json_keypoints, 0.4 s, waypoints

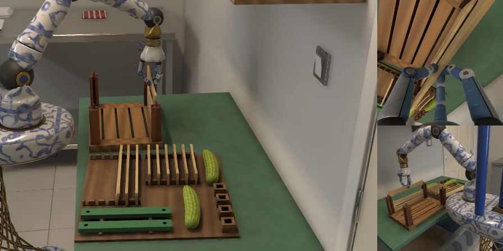R 525 203 191, -2 0 -100, 100 1 -2, 2, tips 0 -13 145, 5 5 143, -5 5 143. Base. Camera 345 -1760 956, 15 89 -43, 99 -15 2
{"arm": {"points": [526.8, 202.4, 311.5, 513.8, 202.8, 191.7, 536.2, 203.1, 191.3], "thumb": [0.0, -12.6, 145.4], "index": [4.8, 5.5, 143.4], "middle": [-5.4, 5.5, 143.3]}, "base": [0.0, 0.0, 0.000]}

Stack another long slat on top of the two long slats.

{"arm": {"points": [526.9, 202.6, 301.8, 506.9, 202.9, 182.1, 543.5, 203.3, 181.6], "thumb": [0.0, 10.4, 130.9], "index": [-16.8, -9.9, 123.6], "middle": [16.5, -9.8, 124.3]}, "base": [0.0, 0.1, 0.000]}
